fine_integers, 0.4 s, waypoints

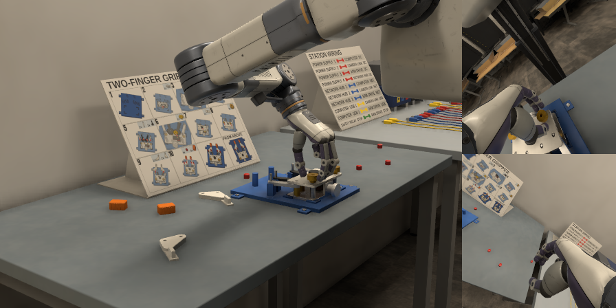R 341 -500 1130, 0 1 -100, 100 0 0, 33, tips 15 23 124, 24 71 125, 7 70 125, -10 40 66, -21 39 60. L 360 -27 872, 0 1 -100, 99 14 0, 30, tips 14 -24 124, 23 -69 126, 7 -69 126, -10 -40 66, -21 -39 59. Base. Camera -401 1024 1233, 67 -70 -24, -72 -69 -2
34052,-50024,112990,-22178,-22185,-85,3274,1470,2276,12421,2377,7055,12528,657,7046,12504,-981,4046,6587,-2147,3913,5983,35992,-2743,87234,-20592,-23664,-99,3037,1443,-2402,12450,2340,-6940,12572,672,-6938,12561,-991,-4007,6585,-2110,-3935,5931,0,0,0

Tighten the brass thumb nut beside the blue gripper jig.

34022,-50025,113001,-22180,-22186,-69,3270,1485,2276,12426,2374,7051,12530,655,7041,12508,-986,4030,6550,-2081,3882,5926,35955,-2782,87221,-7982,-30360,6,3083,1459,-2410,12451,2339,-6946,12570,671,-6944,12558,-999,-4003,6553,-2080,-3937,5930,2,-4,0
